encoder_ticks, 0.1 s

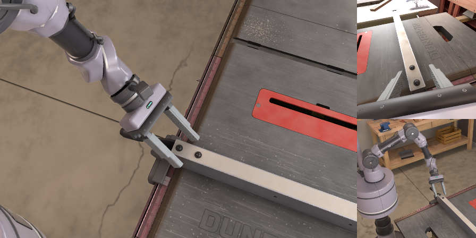R joints 13 59 102 122 -64 166, 419 -297 951, -18 -76 -62, -98 14 11, 63. Torso joints 254. Camera 137 -400 1684, 42 17 -89, 37 -93 -1
2191,2720,3214,3439,1324,3934,63,254

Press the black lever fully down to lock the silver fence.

2157,2697,3230,3480,1312,3931,63,254
